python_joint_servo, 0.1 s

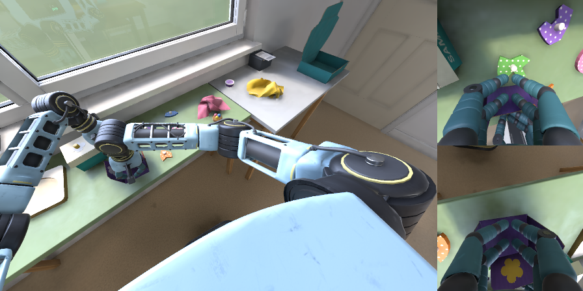R joints 60 -4 -71 75 51 -85 -21, 471 138 33, 16 23 -96, -5 97 22, 3, tips 19 -9 131, 19 10 131, -19 10 131, -19 -9 131. L joints 64 23 -53 63 -110 97 -56, 576 145 57, -6 -23 -97, 6 -97 22, 4, tips 19 10 131, 19 -10 131, -19 -10 131, -19 10 131. Torso joints 602. Base. Camera 117 -33 531, 50 -27 -82, -48 -88 0
right.servo_j([1.055, -0.068, -1.231, 1.317, 0.887, -1.484, -0.373])
right.gripper.move(0.003)
right.move_thumb(0.019, -0.009, 0.131)
right.move_index(0.019, 0.010, 0.131)
right.move_middle(-0.019, 0.010, 0.131)
right.move_ring(-0.019, -0.009, 0.131)
left.servo_j([1.122, 0.399, -0.926, 1.106, -1.922, 1.692, -0.973])
left.gripper.move(0.004)
left.move_thumb(0.019, 0.010, 0.131)
left.move_index(0.019, -0.010, 0.131)
left.move_middle(-0.019, -0.010, 0.131)
left.move_ring(-0.019, 0.010, 0.131)
torso.move(0.602)
base.move(0.000, 0.000, 0.000)

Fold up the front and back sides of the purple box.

right.servo_j([1.044, -0.059, -1.211, 1.363, 0.934, -1.538, -0.361])
right.gripper.move(0.002)
right.move_index(0.019, 0.010, 0.132)
right.move_middle(-0.019, 0.010, 0.132)
right.move_ring(-0.019, -0.010, 0.132)
left.servo_j([1.157, 0.352, -0.937, 0.988, -1.935, 1.664, -1.030])
left.gripper.move(0.003)
left.move_thumb(0.019, 0.009, 0.131)
